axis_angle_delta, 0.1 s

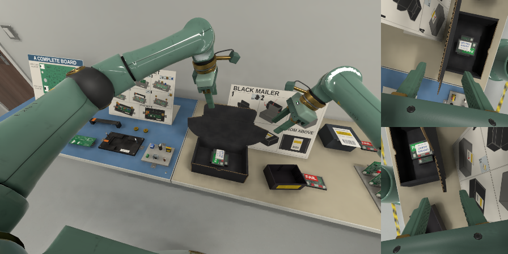R 582 -213 228, 0 42 -91, 100 -1 0, 49. L 573 42 317, 15 -25 -96, -99 1 -15, 60. Base. Camera 113 18 633, 68 16 -72, 23 -97 0

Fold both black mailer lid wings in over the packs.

right position: 0.0 0.4 -0.7
left position: 0.0 -0.2 -0.8
base: 0.0 0.0 0.0
